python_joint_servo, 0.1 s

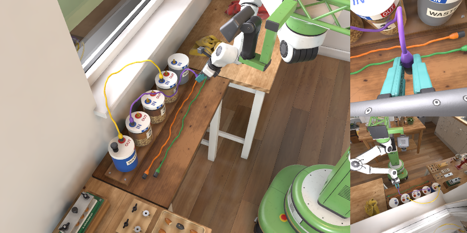R joints 44 105 -140 146 17 -62 -61, 715 60 970, 51 9 -86, 18 -98 0, 18. Torso joints 488. Base. Camera 136 978 2041, 39 -48 -78, -81 -59 -5
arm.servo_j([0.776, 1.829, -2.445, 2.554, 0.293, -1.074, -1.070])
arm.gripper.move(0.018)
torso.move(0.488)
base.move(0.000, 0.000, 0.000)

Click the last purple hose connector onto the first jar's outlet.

arm.servo_j([0.793, 1.716, -2.397, 2.498, 0.113, -1.225, -1.074])
arm.gripper.move(0.000)
